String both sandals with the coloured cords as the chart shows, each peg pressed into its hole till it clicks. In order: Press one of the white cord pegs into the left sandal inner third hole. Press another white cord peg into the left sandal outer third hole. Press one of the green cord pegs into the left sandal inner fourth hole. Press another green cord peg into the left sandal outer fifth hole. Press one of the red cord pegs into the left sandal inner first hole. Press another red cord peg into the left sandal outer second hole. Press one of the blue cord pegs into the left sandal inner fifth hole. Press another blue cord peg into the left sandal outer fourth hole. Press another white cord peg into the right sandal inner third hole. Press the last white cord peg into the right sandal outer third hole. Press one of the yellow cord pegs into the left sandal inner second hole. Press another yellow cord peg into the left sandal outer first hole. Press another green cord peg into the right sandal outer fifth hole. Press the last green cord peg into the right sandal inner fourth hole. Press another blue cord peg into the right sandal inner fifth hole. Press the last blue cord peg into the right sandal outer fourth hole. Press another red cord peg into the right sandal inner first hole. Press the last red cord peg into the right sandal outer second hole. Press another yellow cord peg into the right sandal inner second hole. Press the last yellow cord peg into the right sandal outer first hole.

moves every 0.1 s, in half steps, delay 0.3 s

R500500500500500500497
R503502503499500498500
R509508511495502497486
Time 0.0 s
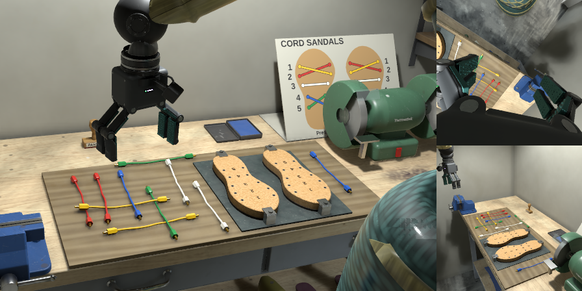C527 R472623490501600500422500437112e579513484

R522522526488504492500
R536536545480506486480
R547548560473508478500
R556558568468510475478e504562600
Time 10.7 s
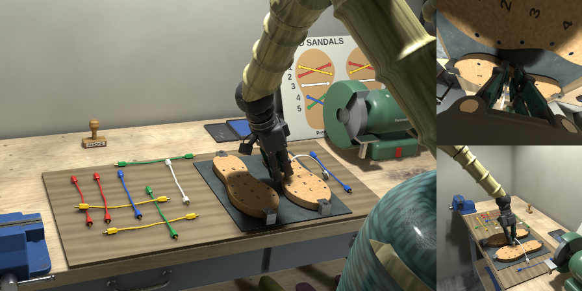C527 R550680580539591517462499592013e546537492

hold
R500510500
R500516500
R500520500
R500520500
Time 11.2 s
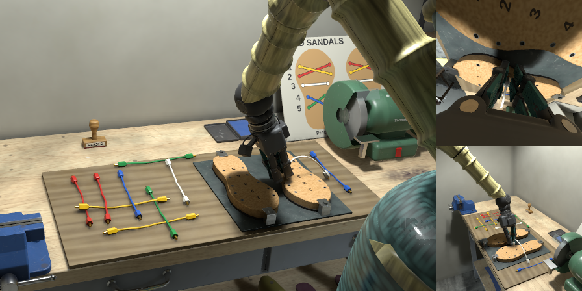C527 R550680580539590517462499592013e545538492

R500516500
hold
hold
hold
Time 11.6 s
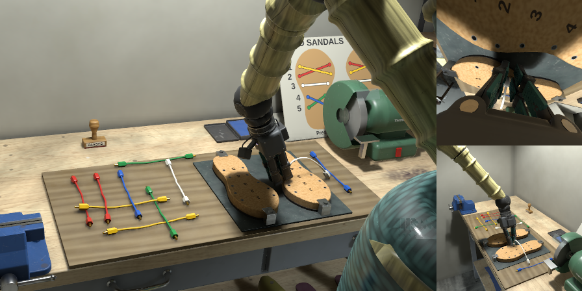C527 R550682580540590517462499592013e543540492

R502508499498500501510
R502504499498500501506
R502502499
R500496500
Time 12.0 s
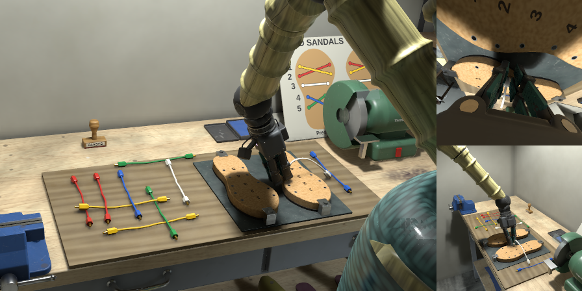C527 R550682580540590517462499592013e543540492

R496488498
R495476497e517482496
R496450498500496500500e527466485
R501428502498496501503e532456475
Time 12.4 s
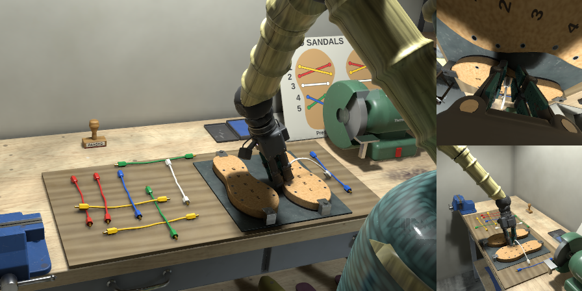C527 R550682580540590517462500592019e544539492

R525428513498494501500e539458484
R553444528500492500508e551466504
R580474544500492500500e556478525
R595498552500492500500e554492544
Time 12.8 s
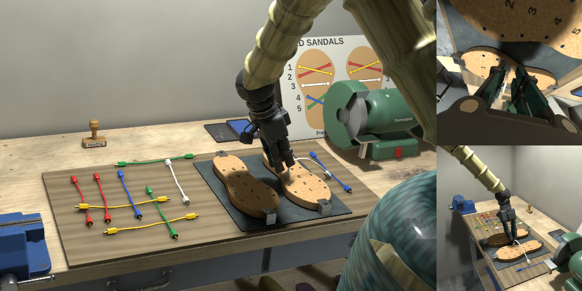C527 R550670580538591517459500591022e548533489

R597512554499492498503e550500552
R589518548499492498500e546506550
R568520536502494499500e534508539
R545516525502496499500e519508526
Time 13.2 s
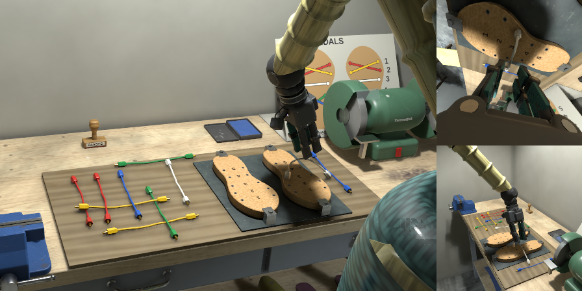C527 R568666590537591519454500589030e560528493

R520508511
hold
R499500498
hold
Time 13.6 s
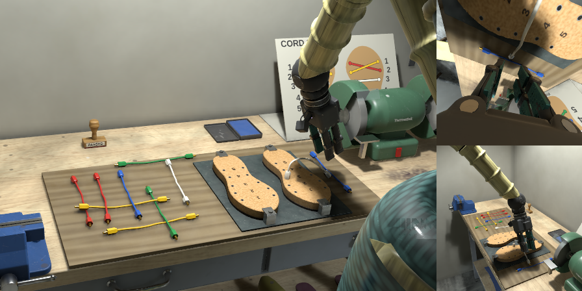C527 R581670597537591520450501587030e569529503

hold
hold
hold
hold
hold
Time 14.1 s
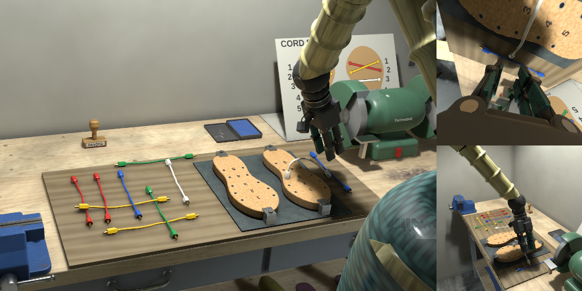C527 R581670597537591520450501587030e569529503

R504514502500504500497
R510528505498508501493
R514542507498512501500
R514548507498512501500
R510546502498508501500
R507534502501504502500
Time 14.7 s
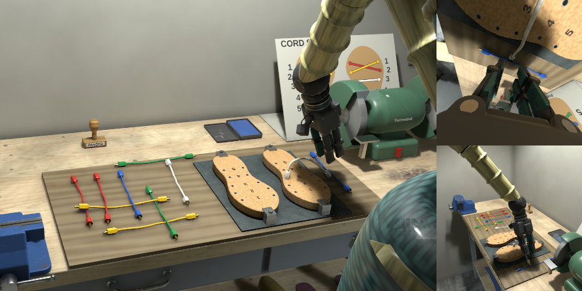C527 R582672597537591520452501588027e568532505

R506522500
R502514499500500500500
hold
R500502500
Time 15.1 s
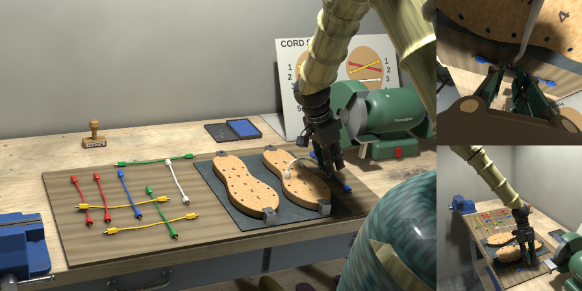C527 R585682598538591516459501591023e566538511

R500498500500500500477
hold
hold
R500500500
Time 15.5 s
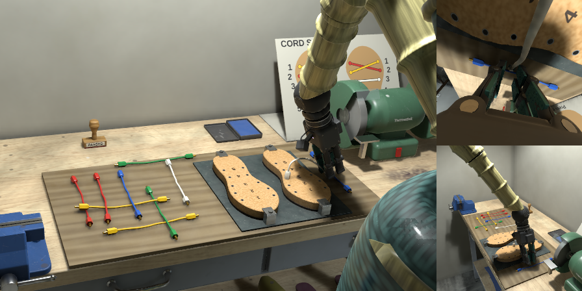C527 R585685598538591516459501591023e566539512

hold
hold
R499490498498500504500
R497478497496500511500
R500462497491500523500e611454515
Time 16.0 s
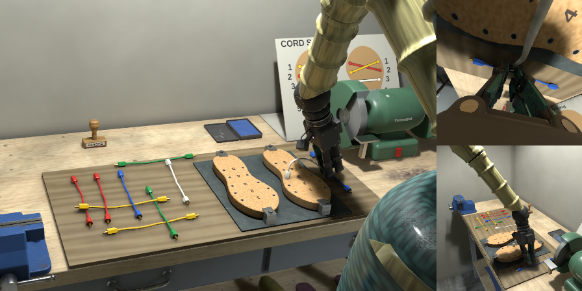C527 R585684598538591516459501591013e566539512

R502452496485502534500e663448523
R498454491480502544500e674458521
R491466487478502548500e659476519
R477480480479502550500e650494524
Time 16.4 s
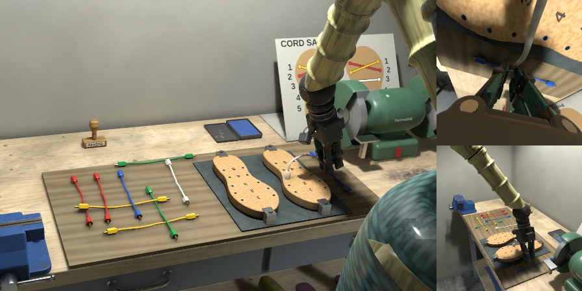C527 R585680598530595513459501591013e577533513

R471492475479504550500
R471504475481502545500
R473514478485502537500
R477516483490502525500
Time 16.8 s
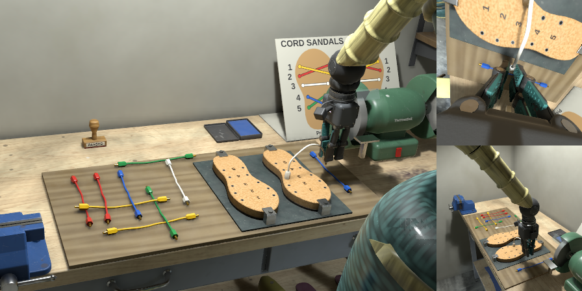C527 R582673595496600498460500592013e611527518

R482514489495500512500
R491508492
hold
hold
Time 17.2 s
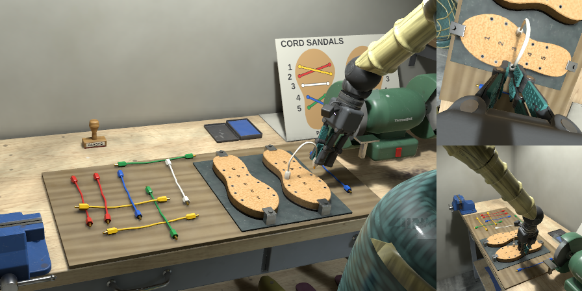C527 R576675591470595488462500592013e635534524

R500498500
hold
hold
hold
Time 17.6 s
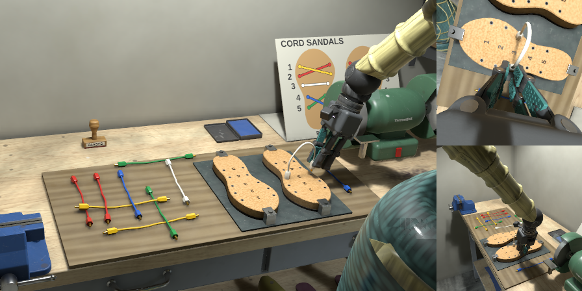C527 R575676590468594487461500592013e636535525

R499498498
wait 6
R499506498
R502510499
R502510499
R500508500
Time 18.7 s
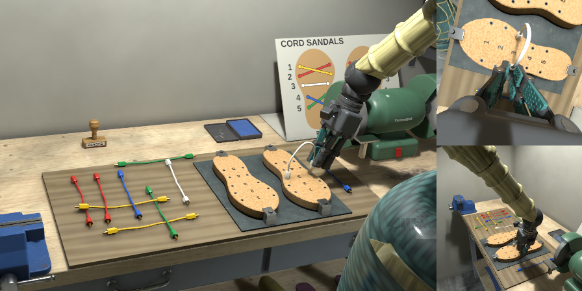C527 R575676590468594487461500592013e636535525

R499508498
R499508498
R499508498
R499510498
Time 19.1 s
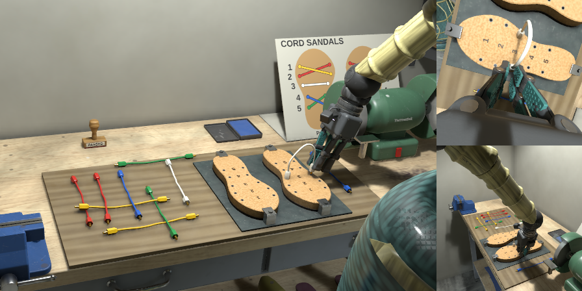C527 R576678590468594487461500592013e636536526

hold
hold
hold
R499510498
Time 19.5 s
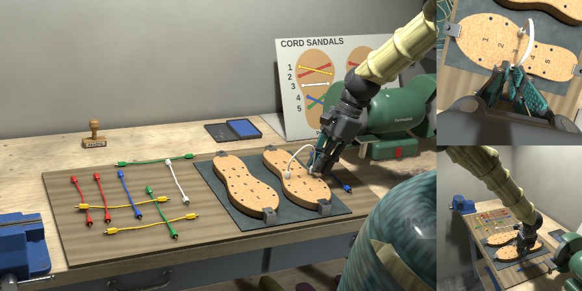C527 R576680590468594487461500592012e636537527

R499516498
R500520500
R500522500
hold
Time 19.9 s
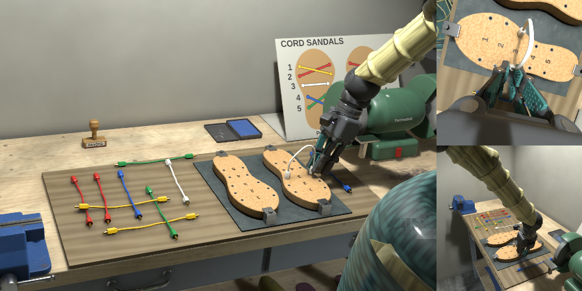C527 R576680590468594487461500592012e636538527

hold
R500508500502500499510
R500502500502500499508
hold
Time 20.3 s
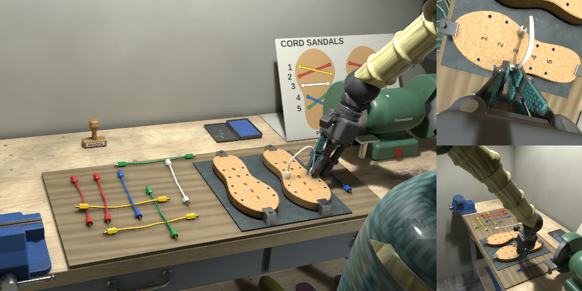C527 R575682590467594487461500592011e637539528

R499492498
R500484497
R503472500
R504444505497500503500
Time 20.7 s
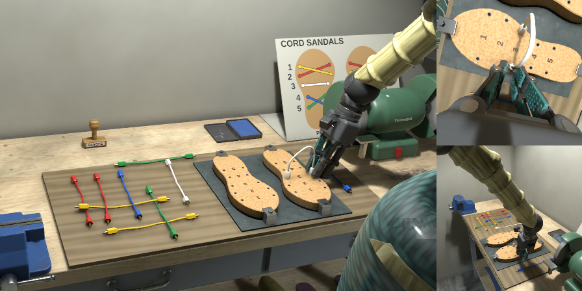C527 R576682590468594487461499592020e636539528

R497420505495500507500e533476471
R471416506495500512500e534486478
R441430506495500515505e517500496
R409458508493500517500
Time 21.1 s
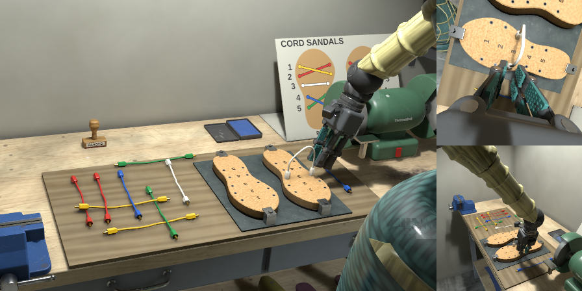C527 R576673591466593486462500592020e638535525

R389482506492500518506
R382498504490500519500
R380502506491500521505
R379502504494500521500
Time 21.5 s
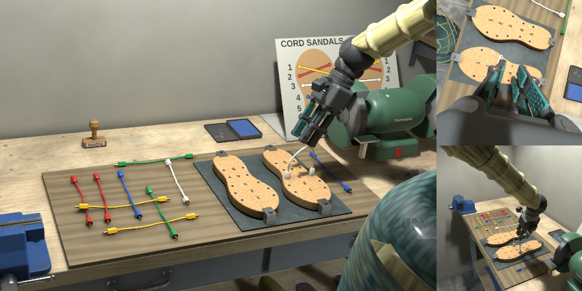C527 R564660592458589483462499592024e641534523

R379502504494500521504
R378502503493500519500
R381504503493500519503
R379504504493502519500
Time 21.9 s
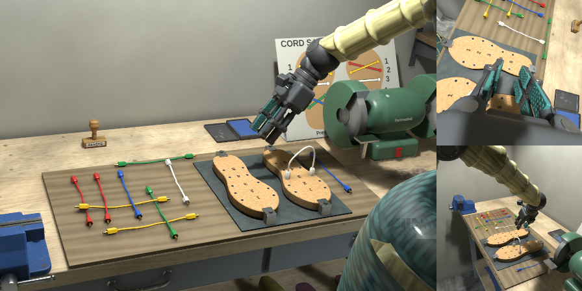C527 R539660594446581477461500592034e633543532

R379504504493502519500e459562541
R379502501494500521500e457566539
R381504503493500522500e449564533
R379504504491502521500e441566530
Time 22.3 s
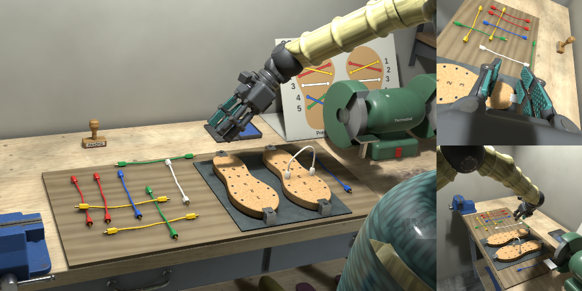C527 R513660595436572473461500592041e622553540

R378506503493502519500e439568527
R384516503494502521500e434574525
R389530503494502521500e434584525
R405554503493502519500
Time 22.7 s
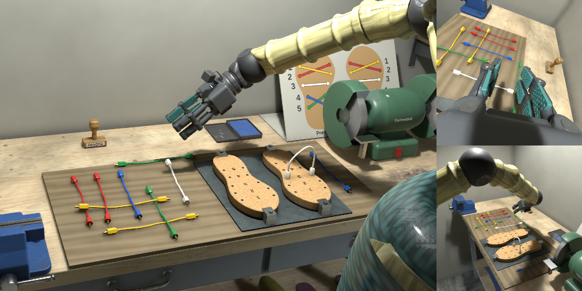C527 R483661596426560468461500592041e610567548

R423572503493502517500
R452570502496502514500
R473552499498502510500
R490528501
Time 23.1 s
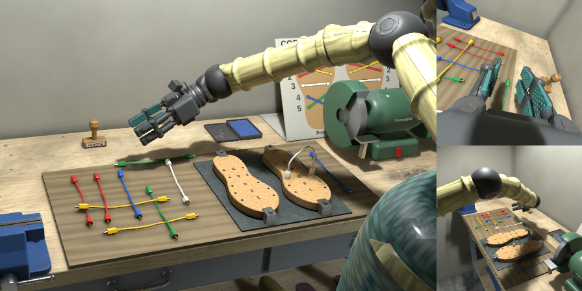C527 R461669597419548466461500592041e595584552

R497510500
hold
hold
hold
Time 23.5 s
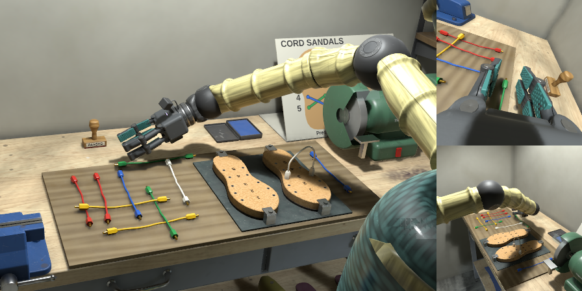C527 R456678597416543465462500592041e589597555

hold
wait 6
R499512498498498501489
R496524498498498501484
R490532498500498500500
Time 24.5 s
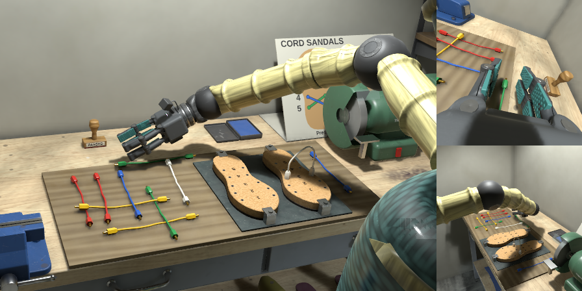C527 R456679597416543466462499592041e590597555

R486528496
R488522495
R490512495
R496504498
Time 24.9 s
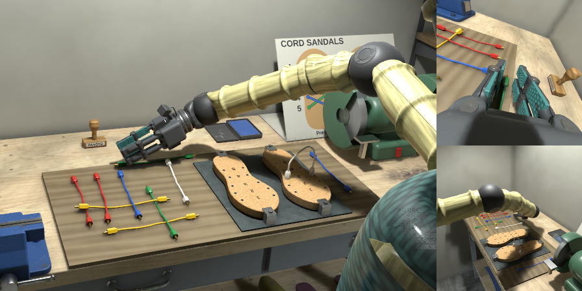C527 R454684597417542464460500592025e588601555

hold
R500502500500500500475
hold
hold
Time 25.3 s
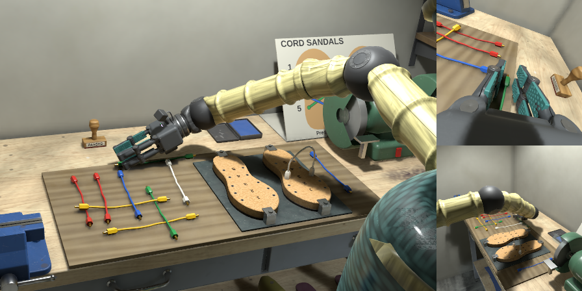C527 R453686597417542464460500592025e586604555

hold
hold
hold
R502486499502500499500
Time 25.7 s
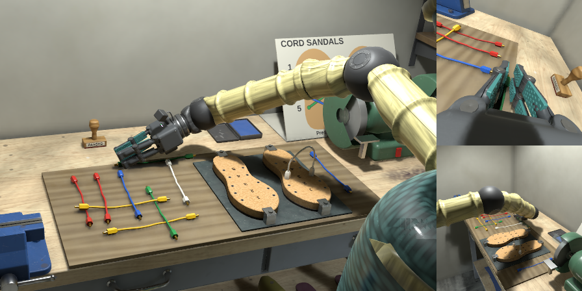C527 R453686597417542464460500592013e586604555

R504468499
R509432498505500493500
R512404495507498486500
R512384495507498481500
R512382495509498477500
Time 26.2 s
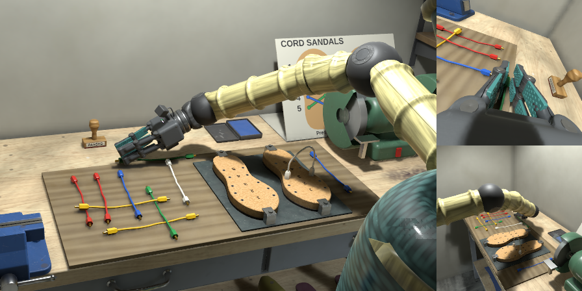C527 R454682597417543465461500592013e587601555

R516380497510496475500
R524384498510496475500
R544394496510498475500
R564410495512498477500
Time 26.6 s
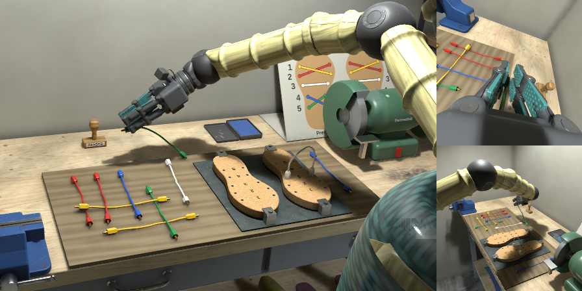C527 R456657596424556467460500591013e586579548

R584438496513496475500e531418457
R601466497512496474500
R609490498509498474500
R614502497511498472500
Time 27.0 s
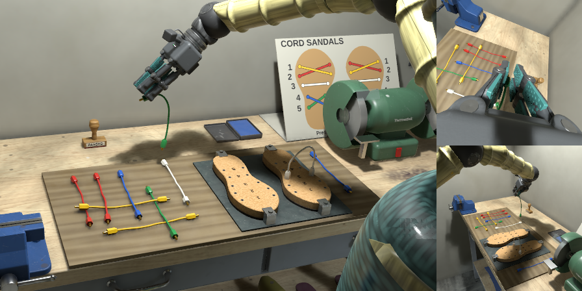C527 R468636595436571471458499591013e587556537

R614508497512496474500
R614508497512496474500
R614510497512498474500
R614512497513498473500
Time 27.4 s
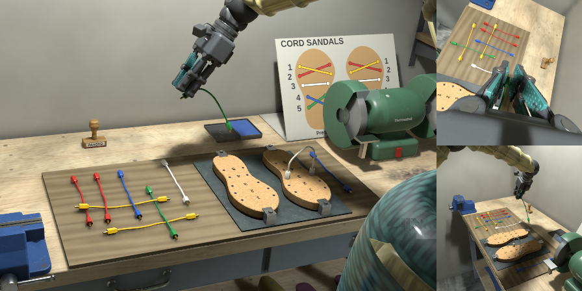C527 R492635595450584477456499590013e596542529

R612512495513498473500
R612512495512498474500e516462460
R614512497511498472500e514466461
R614516497512496474500e504466459
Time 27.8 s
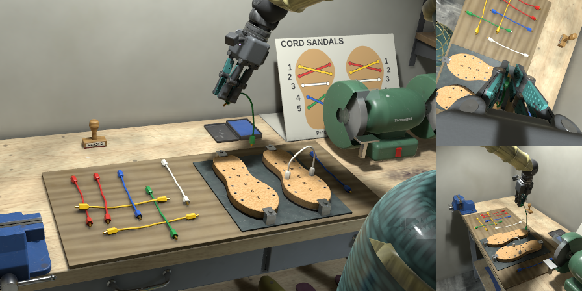C527 R516637594466593484455498589013e603531520

R608524496512496474500e493470461
R597536496513498473500e480478467
R567556495515498471500
R537572494515498471500
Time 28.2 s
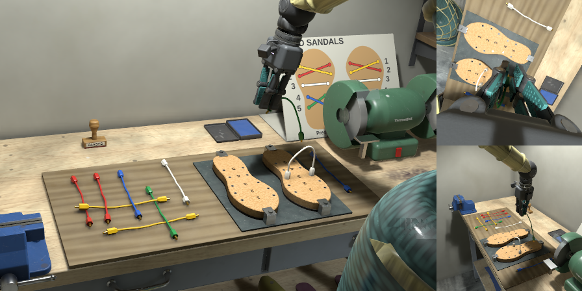C527 R541640593483598492453499588013e607523512

R510574494517500467500
R492570491518500466500
R482568489520500465500
R480568489518500466500e345550462
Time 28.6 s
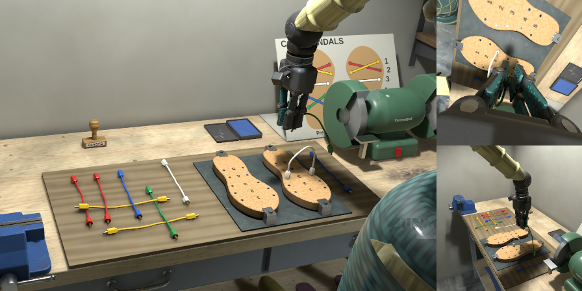C527 R553651592500600501452499588013e597521506

R481566490516500470500e365556466
R485562492513500475500
R492546494510500484500
R496530495
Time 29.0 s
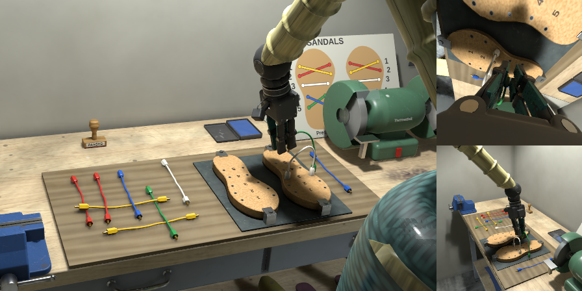C527 R551668590528595515452500588013e566528499

R497514497
hold
hold
hold
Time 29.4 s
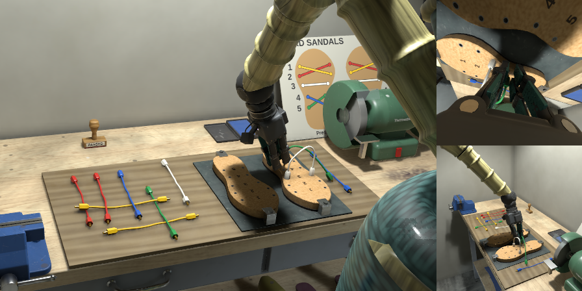C527 R549677589537591521452500588013e548538496

hold
R502500499
hold
hold
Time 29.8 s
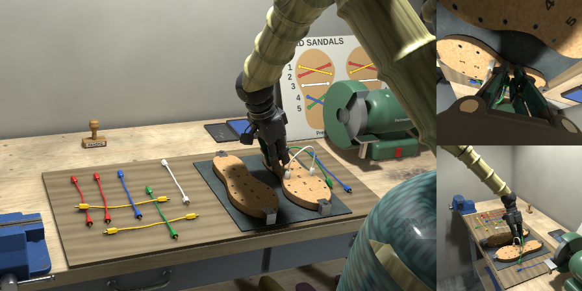C527 R549677589537591521452500588013e548538496

hold
R500504500
R503508500
R503508500
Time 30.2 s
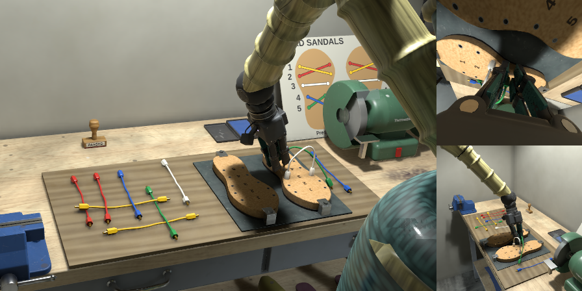C527 R549677589536591520452500588013e548538496

R500508500
R499508498
R499508498
R500510500
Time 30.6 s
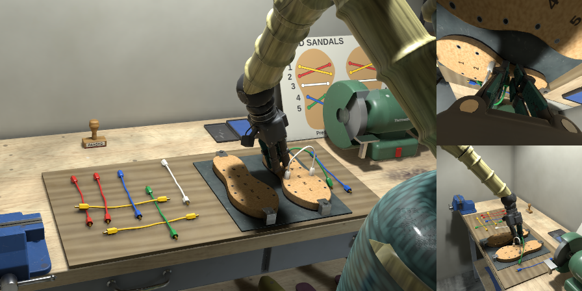C527 R549678589537591520452500588013e548539496

R500510500
hold
hold
R500504500500500500500
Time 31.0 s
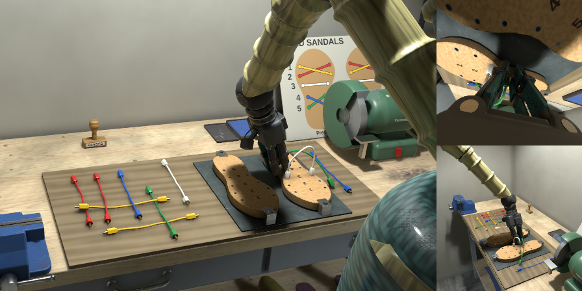C527 R549680589537591521452499588013e547540497

hold
R500506500
R501510502
R501516502
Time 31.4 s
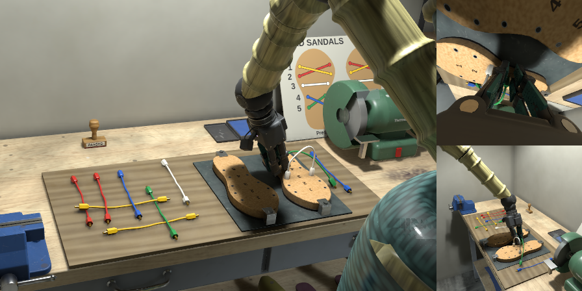C527 R549680589537590521452499588013e546540496

R501520502
R501522502
hold
hold
